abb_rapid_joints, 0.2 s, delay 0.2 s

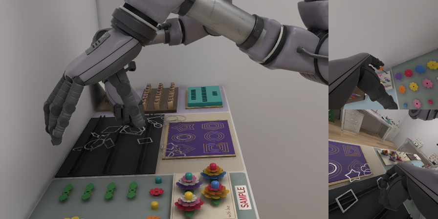R joints -10 17 97 51 -98 -107, 272 -279 74, 1 -1 -100, -35 94 -1, 0, tips 15 39 108, 21 52 110, 5 44 64, -12 42 57, -28 39 52. L joints -10 4 132 3 -85 3, 394 281 283, 0 0 -100, -100 0 0, 96, tips 15 12 123, 26 -105 124, 5 -106 125, -16 -106 122, -40 -102 103. Torso joints 742. Base. Camera 429 930 500, -19 -94 -30, -97 22 -7
T_ROB_R: MoveAbsJ [-9.8,16.7,97.0,51.3,-98.2,-107.1], vmax, fine, tool0;
T_ROB_R: g_MoveTo 0.0;
T_ROB_R: Set_thumb [15.4,39.2,108.0];
T_ROB_R: Set_index [21.2,51.6,109.8];
T_ROB_R: Set_middle [5.0,44.1,64.2];
T_ROB_R: Set_ring [-11.7,42.1,57.2];
T_ROB_R: Set_little [-27.5,39.3,52.3];
T_ROB_L: MoveAbsJ [-10.1,4.1,132.3,2.9,-85.2,2.8], vmax, fine, tool0;
T_ROB_L: g_MoveTo 96.0;
T_ROB_L: Set_thumb [15.0,12.0,123.1];
T_ROB_L: Set_index [25.9,-105.4,124.4];
T_ROB_L: Set_middle [5.0,-106.2,125.3];
T_ROB_L: Set_ring [-16.1,-106.4,121.7];
T_ROB_L: Set_little [-39.7,-102.0,103.2];
Set_torso [742.4];
Set_base [0.0,0.0,0.0];

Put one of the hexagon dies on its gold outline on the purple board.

T_ROB_R: MoveAbsJ [-22.5,24.0,102.8,51.9,-102.2,-127.0], vmax, fine, tool0;
T_ROB_R: g_MoveTo 0.3;
T_ROB_R: Set_thumb [16.4,43.1,106.1];
T_ROB_R: Set_index [21.3,47.6,107.6];
T_ROB_R: Set_middle [5.0,44.1,64.1];
T_ROB_R: Set_ring [-11.4,41.3,57.6];
T_ROB_R: Set_little [-27.1,38.6,53.0];
T_ROB_L: MoveAbsJ [-10.1,3.9,132.3,2.7,-85.2,2.7], vmax, fine, tool0;
Set_base [-0.1,-0.2,0.0];
